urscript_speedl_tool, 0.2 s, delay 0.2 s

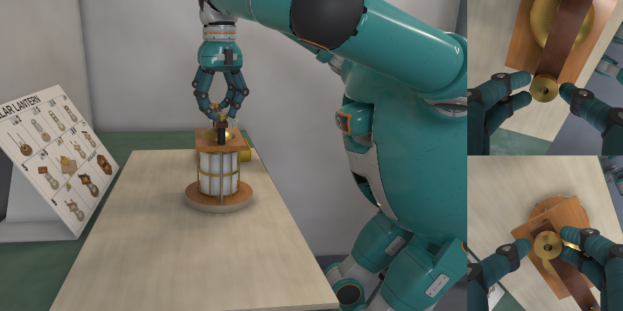R -44 156 904, 1 100 1, 94 0 -33, 29, tips 0 -23 145, 12 23 147, -12 22 146. L -23 155 767, 0 100 0, 91 0 41, 27, tips 0 23 145, 12 -22 146, -12 -21 146. Base. Camera 403, 0 31 95, 100 -1 0

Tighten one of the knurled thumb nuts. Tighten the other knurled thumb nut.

speedl(in_tool([-0.004, 0.000, 0.000, 0.01, 0.01, -2.18]), a=5) # right
rq_move(194) # right
set_thumb([0.000, 0.000, 0.000]) # right
set_index([0.000, 0.006, 0.000]) # right
set_middle([0.000, 0.000, 0.000]) # right
speedl(in_tool([0.003, -0.004, -0.001, 0.01, 0.01, -2.18]), a=5) # left
rq_move(193) # left
set_thumb([0.000, 0.005, 0.000]) # left
set_index([0.000, 0.000, 0.000]) # left
set_middle([0.000, 0.000, 0.000]) # left
set_base([0.000, 0.000, 0.00])
